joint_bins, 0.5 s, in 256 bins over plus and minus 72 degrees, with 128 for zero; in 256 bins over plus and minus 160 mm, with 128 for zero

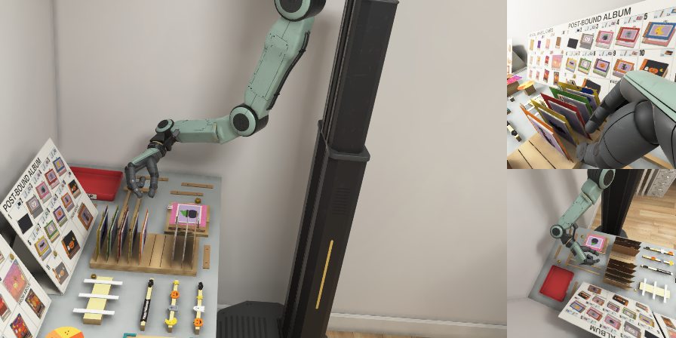R joints 33 10 61 62 -90 -50, 480 -1 128, -26 74 -62, 93 37 7, 7, tips 20 37 149, 21 74 150, 8 52 89, -14 48 80. Torso joints 822. Base. Camera 326 1595 1071, -10 -88 -46, -99 5 12

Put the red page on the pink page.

126 126 116 151 146 138 0 128 130 127 129 123 127 128 128 127 128 128 127 128 128 128 128
